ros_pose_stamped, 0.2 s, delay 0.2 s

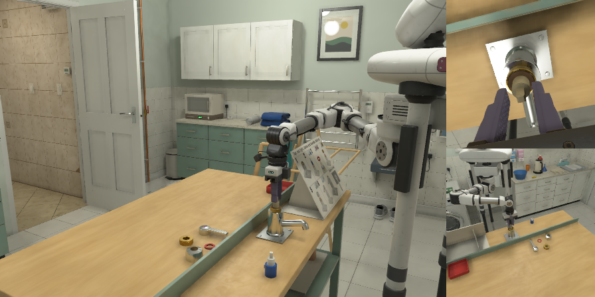R 541 222 964, -1 0 -100, 45 -90 0, 28. Base. Camera -361 1059 1407, 81 -55 -21, -56 -83 0
pose: {position: {x: 0.5412, y: 0.2216, z: 0.9636}, orientation: {x: -0.973, y: -0.229, z: 0.003, w: 0.001}}
gripper: {position: 0.0277}
base: {forward: 0.0000, left: 0.0000, turn_left: 0.000}

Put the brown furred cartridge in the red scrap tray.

pose: {position: {x: 0.5412, y: 0.2215, z: 0.9638}, orientation: {x: -0.973, y: -0.229, z: 0.003, w: 0.001}}
gripper: {position: 0.0000}
base: {forward: -0.0001, left: 0.0002, turn_left: 0.000}
